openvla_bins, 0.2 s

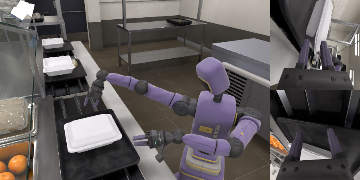R -247 81 1101, -41 88 24, 83 25 51, 48. L 6 221 863, -98 15 15, -20 -87 -45, 22. Camera 680, 0 -88 -47

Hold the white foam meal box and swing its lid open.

133 134 121 129 129 125 180 128 128 128 128 128 128 82
